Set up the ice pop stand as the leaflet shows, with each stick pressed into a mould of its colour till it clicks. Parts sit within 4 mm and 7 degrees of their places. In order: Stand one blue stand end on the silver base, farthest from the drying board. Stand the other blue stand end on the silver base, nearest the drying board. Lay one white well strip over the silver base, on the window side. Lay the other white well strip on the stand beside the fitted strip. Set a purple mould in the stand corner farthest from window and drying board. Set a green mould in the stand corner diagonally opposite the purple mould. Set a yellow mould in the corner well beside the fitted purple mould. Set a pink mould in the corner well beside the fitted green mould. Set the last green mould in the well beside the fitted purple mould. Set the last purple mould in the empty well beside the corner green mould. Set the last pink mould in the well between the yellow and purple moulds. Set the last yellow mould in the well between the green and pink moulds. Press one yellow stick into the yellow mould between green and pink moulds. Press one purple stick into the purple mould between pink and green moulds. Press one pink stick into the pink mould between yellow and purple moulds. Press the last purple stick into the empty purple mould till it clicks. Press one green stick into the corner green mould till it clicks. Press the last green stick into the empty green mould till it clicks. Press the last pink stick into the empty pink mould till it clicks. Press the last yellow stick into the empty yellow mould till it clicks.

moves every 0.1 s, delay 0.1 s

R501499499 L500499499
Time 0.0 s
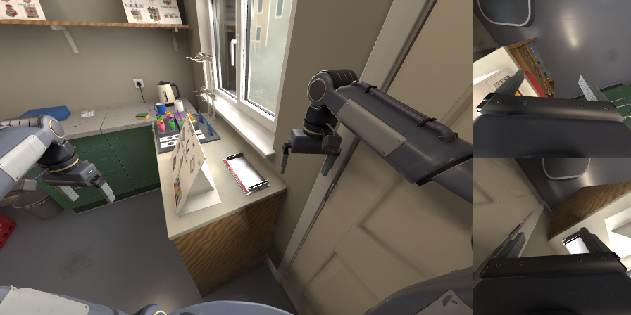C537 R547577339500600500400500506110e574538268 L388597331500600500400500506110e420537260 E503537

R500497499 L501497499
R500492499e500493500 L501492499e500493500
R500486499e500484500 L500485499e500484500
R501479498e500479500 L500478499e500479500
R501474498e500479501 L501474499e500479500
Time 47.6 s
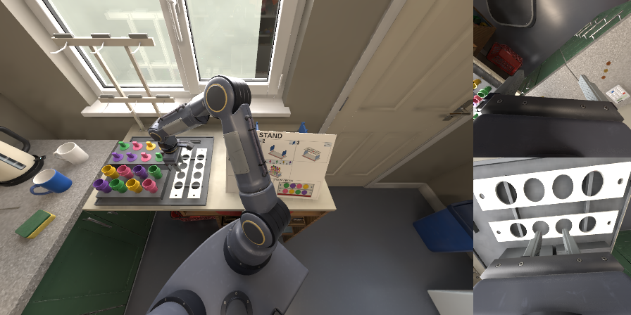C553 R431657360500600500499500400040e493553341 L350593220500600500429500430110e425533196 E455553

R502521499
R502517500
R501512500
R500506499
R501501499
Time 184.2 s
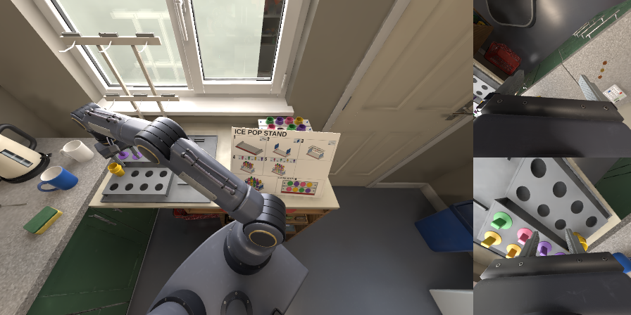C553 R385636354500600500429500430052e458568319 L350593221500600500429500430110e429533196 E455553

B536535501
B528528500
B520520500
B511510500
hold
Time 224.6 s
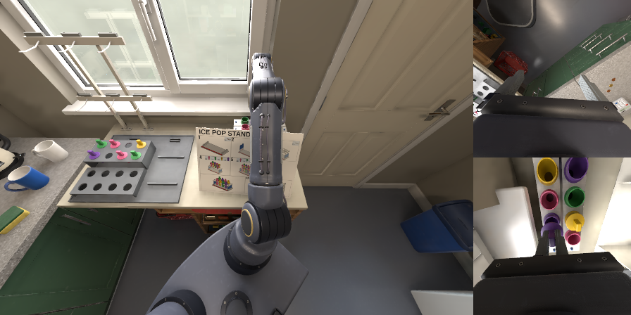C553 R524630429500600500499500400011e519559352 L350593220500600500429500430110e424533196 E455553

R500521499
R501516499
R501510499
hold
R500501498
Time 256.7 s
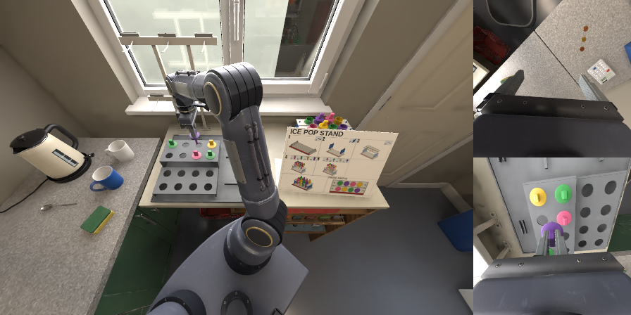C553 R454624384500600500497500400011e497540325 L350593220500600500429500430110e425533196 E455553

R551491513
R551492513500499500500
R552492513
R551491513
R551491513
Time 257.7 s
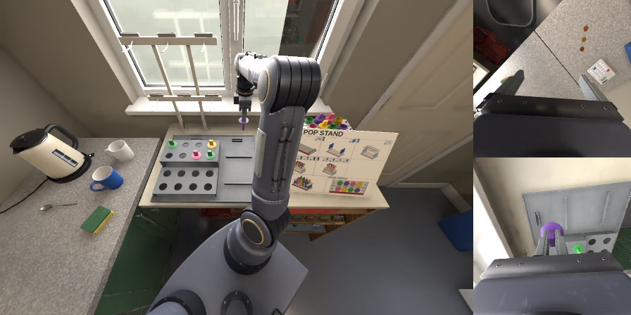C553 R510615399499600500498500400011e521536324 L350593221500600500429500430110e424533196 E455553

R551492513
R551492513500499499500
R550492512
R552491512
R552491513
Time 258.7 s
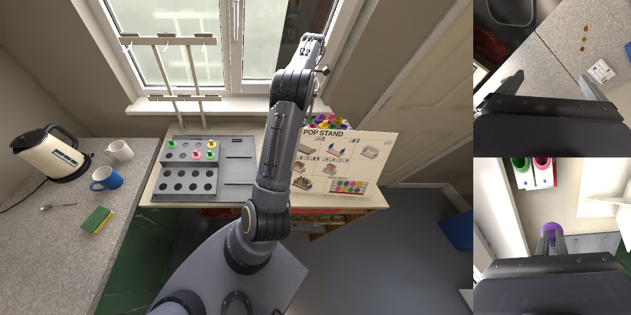C553 R565606413500600499499499400011e531549341 L350593221500600500429500430110e424533196 E455553

R525496505
R512498502
R503498499
hold
hold
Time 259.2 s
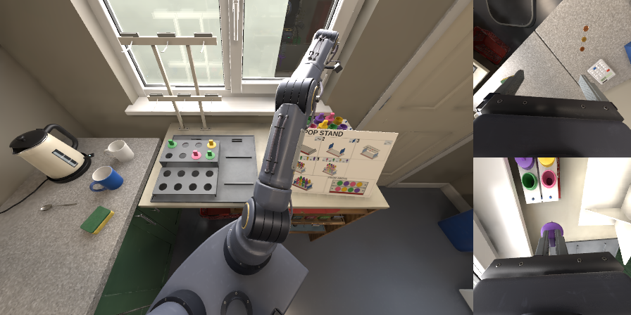C553 R574605415500600500499500400011e537557347 L350593221500600500429500430110e424533196 E455553

hold
R501499499
B498498500
B492492500
B483483500
B475475499
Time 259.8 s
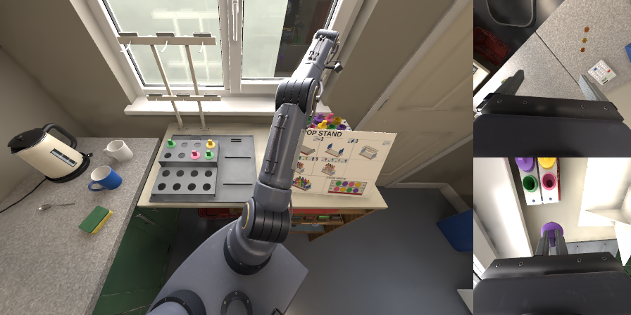C553 R575605415501600500499500400011e538557347 L350594220501600500429500430110e424533196 E455553

R504501499500499501500 B468468499
B462462499
B458458500
B457457499
B456456499
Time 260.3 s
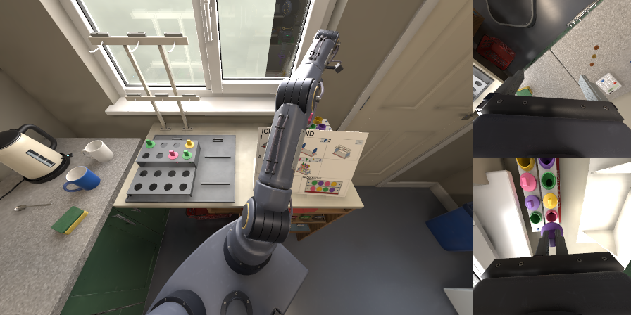C553 R574605415500600500500500400011e534557347 L350593220500600500429500430110e421533196 E455553

B457457499
B461461499
B465466499
B472473500
B480480500
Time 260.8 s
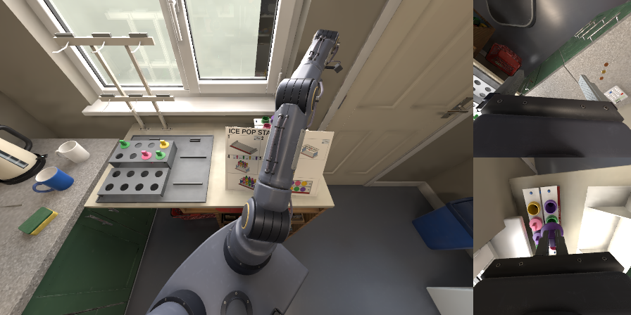C553 R574605415499600500500500400011e536557347 L349593220500600500429500430110e423533196 E455553

B489488500
hold
hold
hold
hold
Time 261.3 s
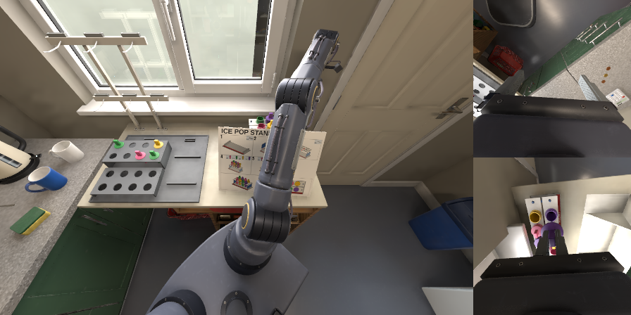C553 R574605415500600500500500400011e538557347 L350593220500600500429500430110e424533196 E455553

hold
hold
hold
R498508499
R496518500
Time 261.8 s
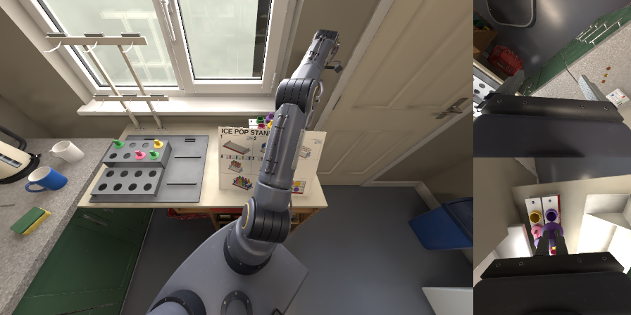C553 R574606416500600500500500400011e538557347 L350593221500600500429500430110e424533196 E455553

R497524500
R499528500
R500529499
R500529499
R500529498
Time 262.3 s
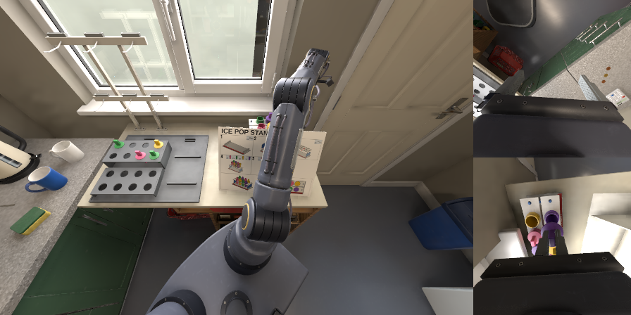C553 R573621416500600500500500400011e536557348 L350593221500600500429500430110e424533196 E455553

R500530498
R501527499
R501524499
R501517499
R500511498
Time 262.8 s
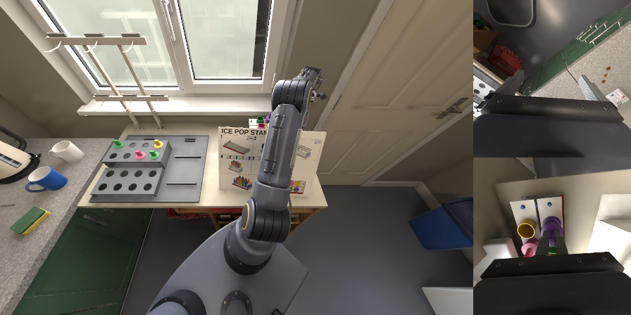C553 R573637416500600499500499400011e535559350 L350593221500600500429500430110e424533196 E455553

R500504498
R500501499
R500499499
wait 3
R500498498
R499498498
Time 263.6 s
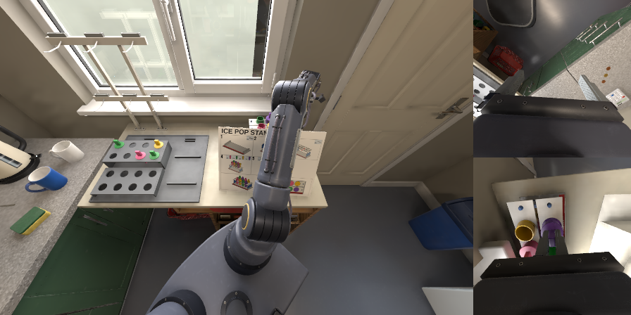C553 R573638416500600500500500400011e535560350 L350593221500600500429500430110e424533196 E455553

hold
R500499498
hold
hold
hold
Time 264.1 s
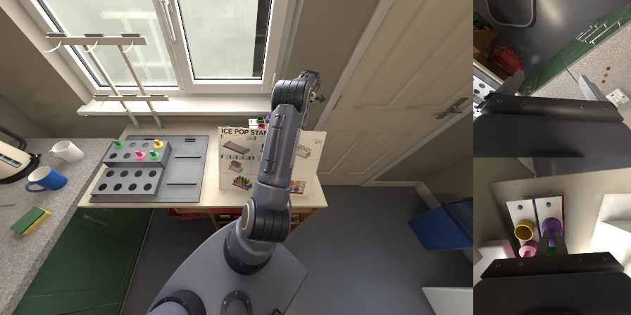C553 R573638416500600500500500400011e535559350 L350593221500600500429500430110e424533196 E455553

R500503499
R500507499
R500507499
R500508499
R500509499500500500500
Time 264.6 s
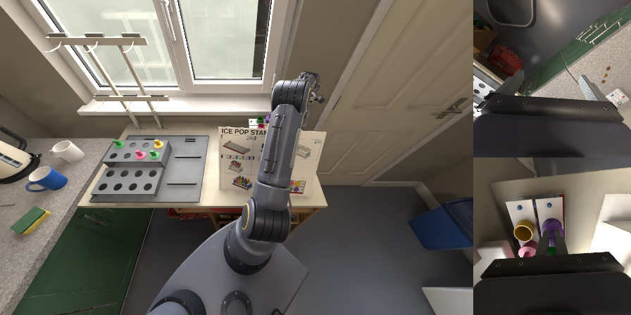C553 R573639416500600500500500400011e535560351 L350593221500600500429500430110e424533196 E455553

R500510499
hold
R500508499
R500503499
R500499499
R500498499
hold
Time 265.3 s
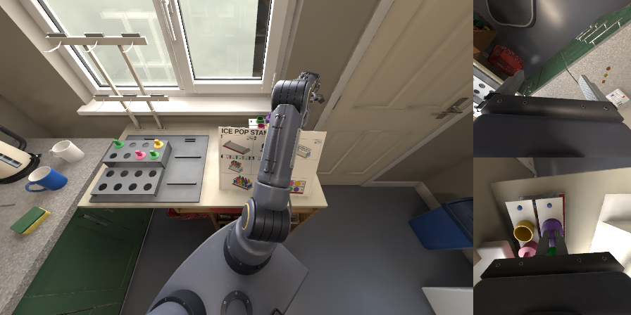C553 R573639416500600500500500400011e535559350 L350593221500600500429500430110e424533196 E455553

hold
hold
R500498499500500500517
hold
hold
R501499498
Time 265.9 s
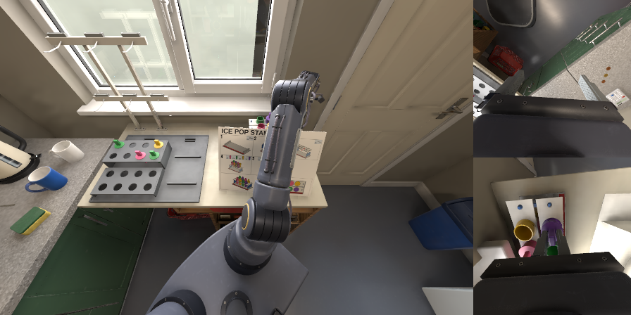C553 R572639416500600500500500400028e535559350 L350593221500600500429500430110e424533196 E455553

hold
hold
R500494499
R500485499
R495475498
R486469496e490487491
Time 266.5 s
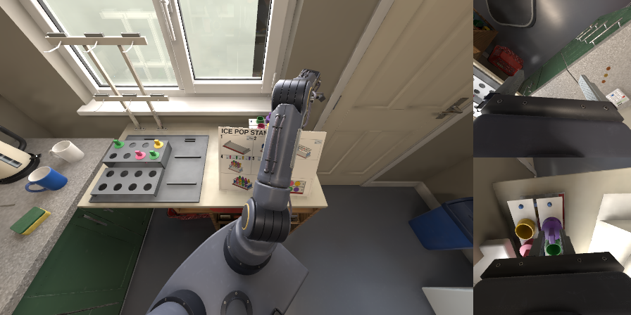C553 R572634416500600500500500400028e535557348 L350593221500600500429500430110e424533196 E455553

R472474494
R458487493
R450497492
R449500491
R449499491
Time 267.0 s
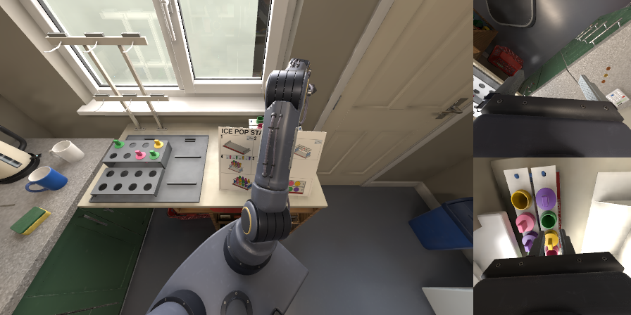C553 R552626413500600500500500400028e526548340 L350593221500600500429500430110e424533196 E455553

R449499491
R450499491
R450499491
R448499491
R448499491
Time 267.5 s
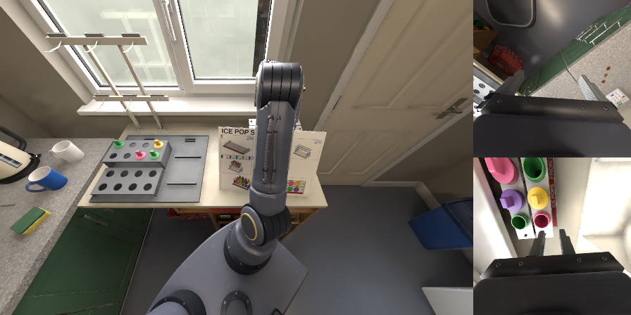C553 R524626409500600500500500400028e518542334 L350593221500600500429500430110e424533196 E455553

R450500492
R449500492e481499496
R449499492e479500497
R449499492e480501498
R449500491e480502499
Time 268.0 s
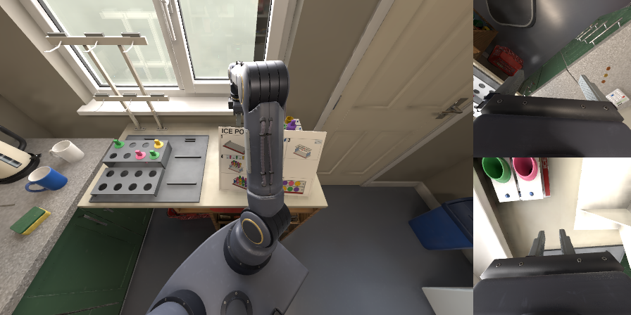C553 R495626405500600500500500400028e509542332 L350593221500600500429500430110e425533196 E455553

R450500491e479504499
R449499491e477505500
R450500490e476506500
R450501489e475507499
R450501488
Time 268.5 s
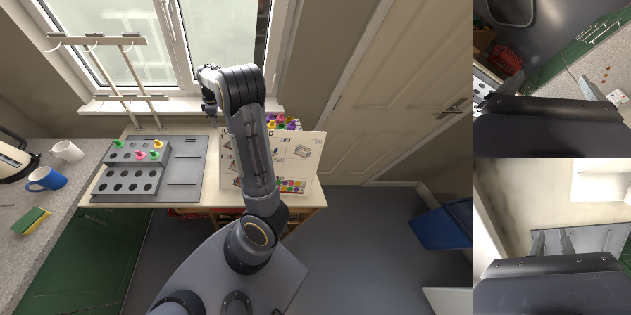C553 R467626400501600500500500400028e496544332 L350593220500600500429500430110e425533196 E455553

R451501486
R450503484
R452503484
R452504482
R453504481
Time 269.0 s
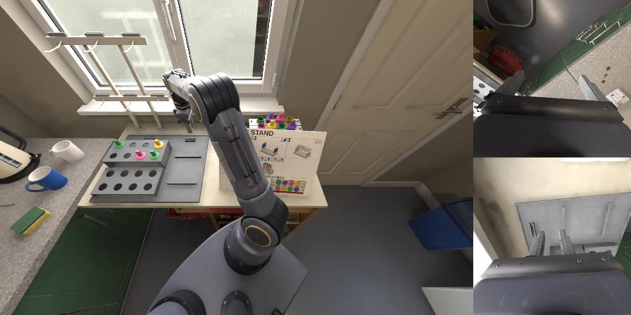C553 R442628393501600500500500400028e485548331 L350593220500600500429500430110e425533196 E455553

R454505480
R454506478
R454506477
R454505478
R456505479e471523492
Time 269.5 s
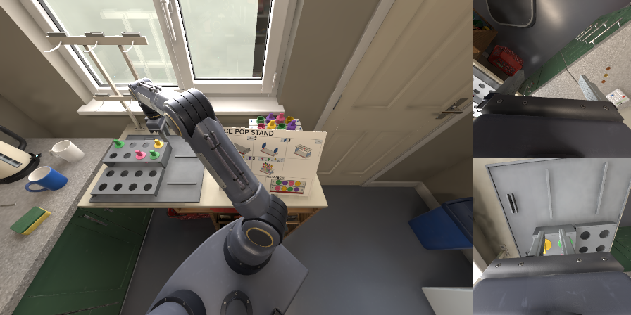C553 R413631381501600500500500400028e467559328 L350593220500600500429500430110e425533196 E455553

R463505482
R473504486
R486502492
R495500496
hold
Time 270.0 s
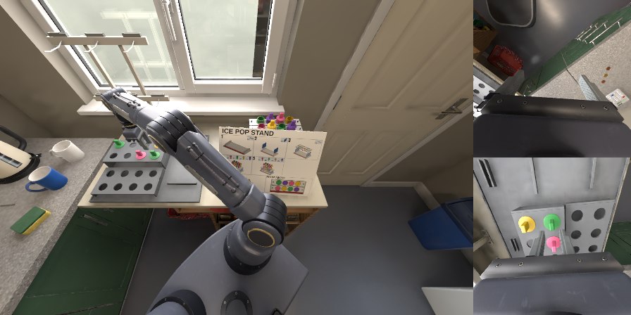C553 R398634373501600500500500400028e459566325 L350593220500600500429500430110e425533196 E455553

hold
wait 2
R502499501
R503500502
hold
hold
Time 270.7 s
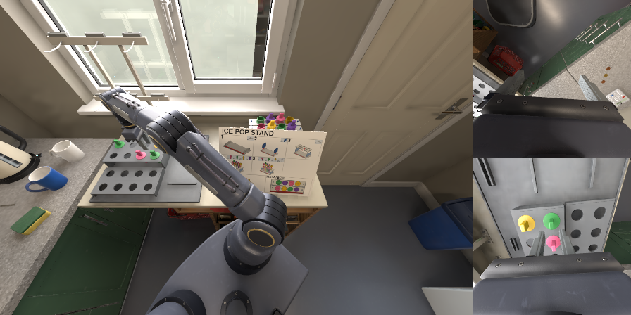C553 R398634374500600500500500400028e459567326 L350593220500600500429500430110e425533196 E455553

hold
R502506500
R503513500
R503520499
R503524499
R502523500
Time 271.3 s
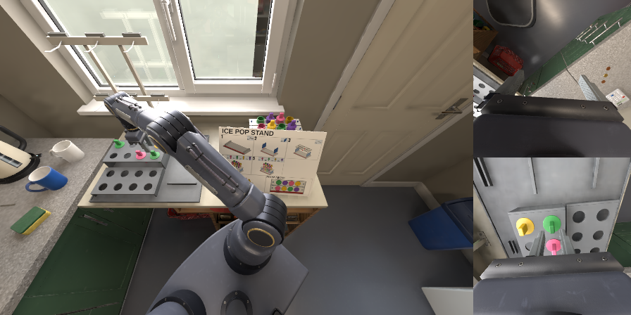C553 R398640374500600500500500400028e459568326 L350593220500600500429500430110e425533196 E455553

R501520500
R501515500
R502511500
R502505500
hold
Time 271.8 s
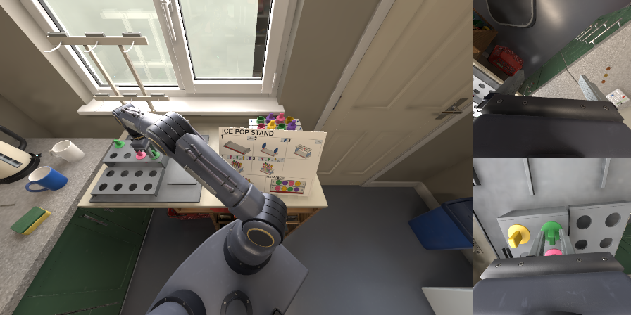C553 R398649374500600500500500400028e458570327 L350593220500600500429500430110e425533196 E455553

R501499499500500501472
hold
hold
hold
hold
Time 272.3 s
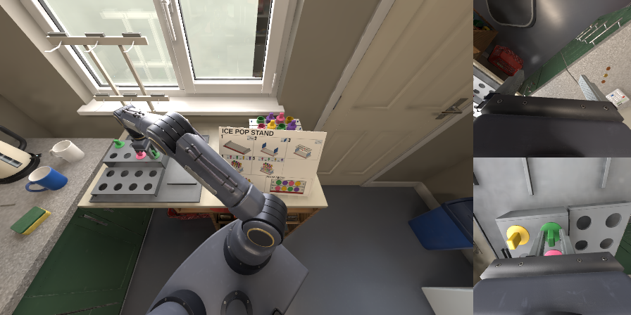C553 R398650373500600500500500400027e458569327 L350593220500600500429500430110e425533196 E455553

hold
hold
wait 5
R501489500
R501476500
R501461499
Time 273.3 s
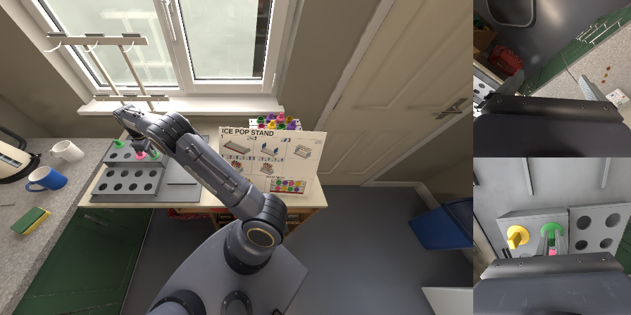C553 R398648373500600500500500400011e458569326 L350593220500600500429500430110e425533196 E455553

R505454501
R520464508
R537477515
R548488520e525476502
R550494521e525480503
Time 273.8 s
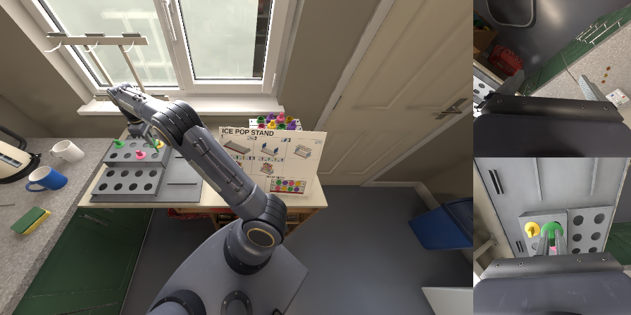C553 R406630377499600500500500400011e466560326 L350593220500600500429500430110e425533196 E455553

R551496521
R551495521
R551495522
R550496521
R551496521
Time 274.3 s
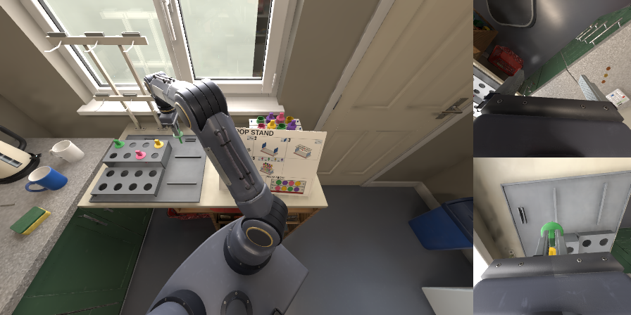C553 R436627390499600500500500400011e484548330 L350593220500600500429500430110e425533196 E455553

R551496521
R550496521
R549495521
R551495521
R550496520e516499507
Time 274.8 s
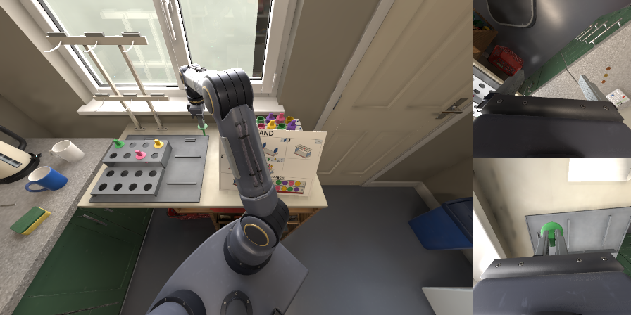C553 R461625400499600500500500400011e495545333 L350593220500600500429500430110e425533196 E455553

R551496521
R550496521501500499500
R549496521
R550495521
R549496520500500500500
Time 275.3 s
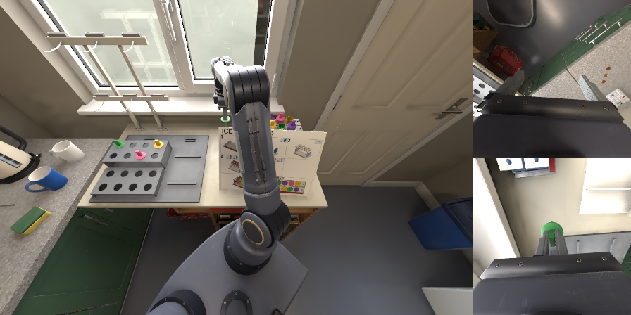C553 R491623413500600500500500400011e507547339 L350593220500600500429500430110e425533196 E455553

R549496520
R550496521
R551496521
R549496520
R545496519
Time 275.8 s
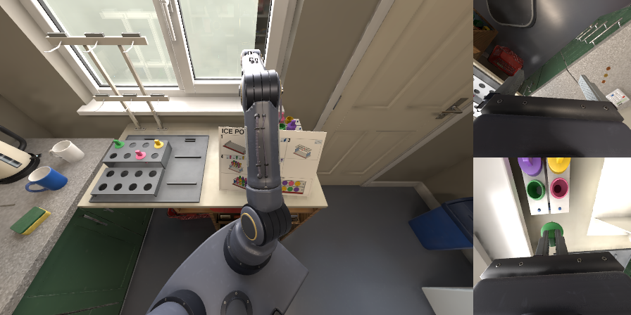C553 R515621424500600500500500400011e514552346 L350593220500600500429500430110e425533196 E455553

R537497515
R525498509
R512498503
hold
R500499499
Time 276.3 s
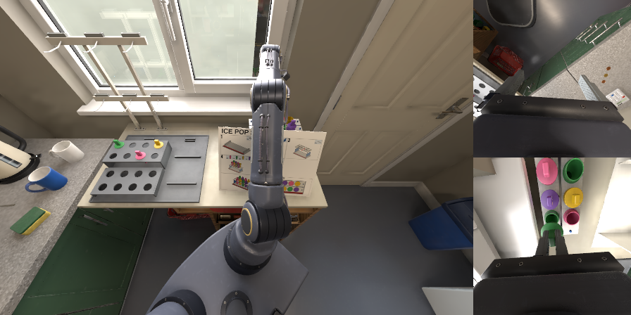C553 R532620431500600500500500400011e521561353 L350593220500600500429500430110e424533196 E455553

hold
R501500499
R501507499
R501516499500501500500
R501524499
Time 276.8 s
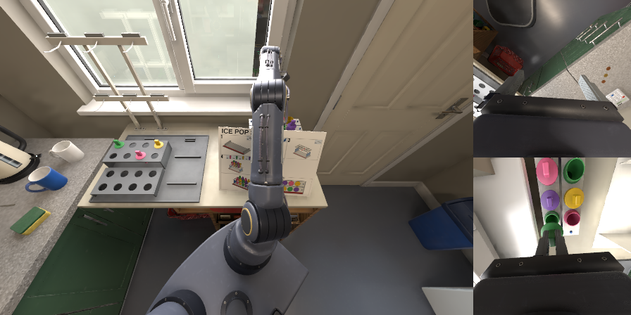C553 R532624431500600500499500400011e521561354 L350593220500600500429500430110e424533196 E455553

R501527499e495504503
R501526498
R500521499
R500515499
R500510499
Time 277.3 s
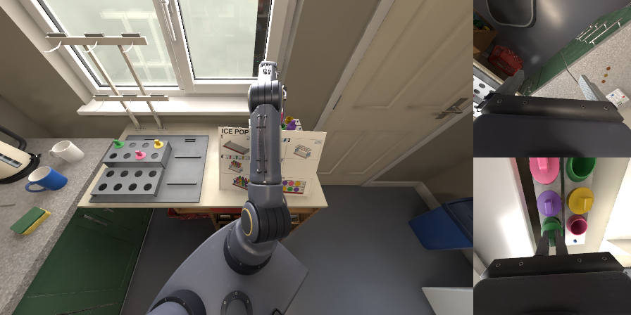C553 R532636431500600500499500400011e519563355 L350593220500600500429500430110e424533196 E455553

R500505499
hold
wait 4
R500498498
hold
hold
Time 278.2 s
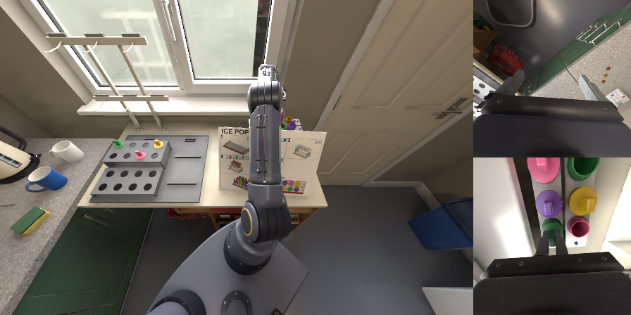C553 R532638431500600500499500400011e519563355 L350593220500600500429500430110e424533196 E455553

R500499499
hold
R500500499
R500503499
R500506499
R500506499
R500509499
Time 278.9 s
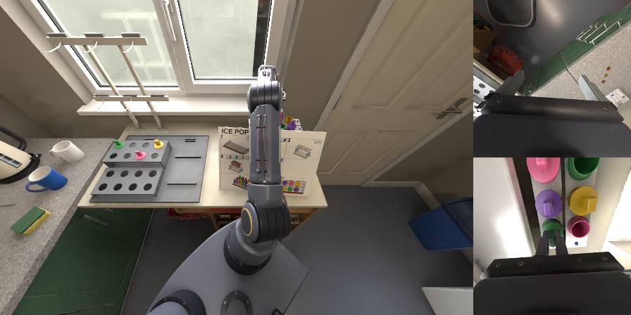C553 R532639431500600500499500400011e519563356 L350593221500600500429500430110e424533196 E455553

R500510499
R500510499
hold
R500509499
R500504499
R500499499
R500498499
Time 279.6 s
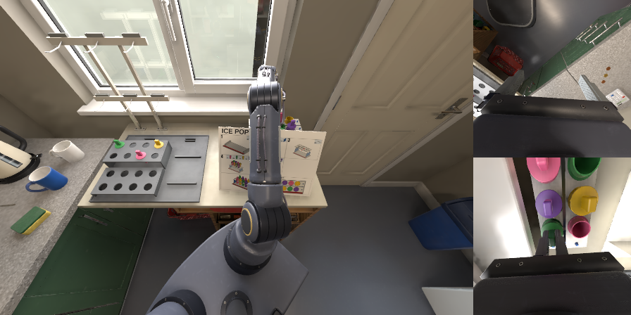C553 R532639431500600500499500400011e519564356 L350593221500600500429500430110e424533196 E455553

hold
R501498498
hold
hold
R500499499500500500517
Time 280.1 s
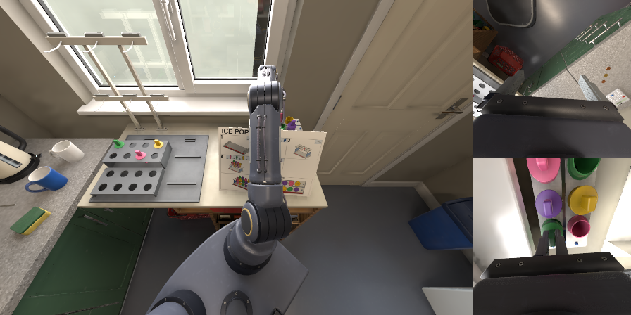C553 R532639431500600500499500400011e519563355 L350593220500600500429500430110e424533196 E455553

hold
hold
hold
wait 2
R501498499
R501490499
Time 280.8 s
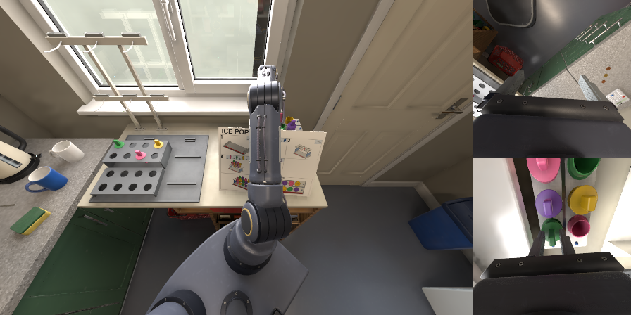C553 R532639431500600500499500400028e519563355 L350593220500600500429500430110e424533196 E455553

R499480498
R492472495
R482469492
R469479486
R459493482
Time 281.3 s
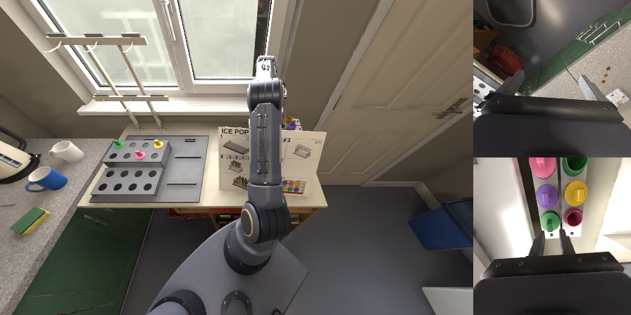C553 R528628429500600500499500400028e518559352 L350593220500600500429500430110e424533196 E455553

R454499481
R454500480
R452499479e481488485
R453499480e480491486
R453499480
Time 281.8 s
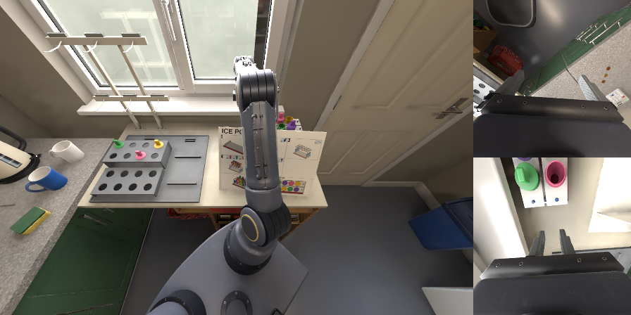C553 R503626420500600500499500400028e509550343 L350593220500600500429500430110e424533196 E455553

R453499480
R454499480
R453499480
R453499480
R453500480
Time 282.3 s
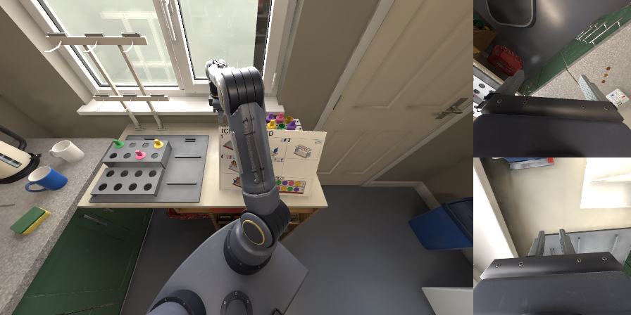C553 R474626408500600500499500400028e498547336 L350593220500600500429500430110e425533196 E455553

R455500481
R454499481
R454499480e476505493
R453499480e474507493
R454499481e475508494
